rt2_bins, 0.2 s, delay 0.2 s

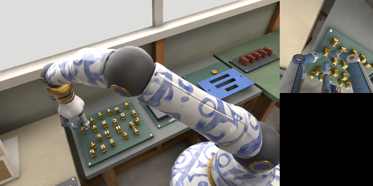R 599 145 49, -3 -4 -100, -41 -91 5, 26, tips 0 -20 147, 19 10 147, -19 10 147. Base. Camera 89 346 665, 49 -53 -69, -78 -63 -6

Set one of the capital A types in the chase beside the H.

0 127 128 119 127 129 128 209 128 128 128 128 128 128 128 128 128 128 128 128
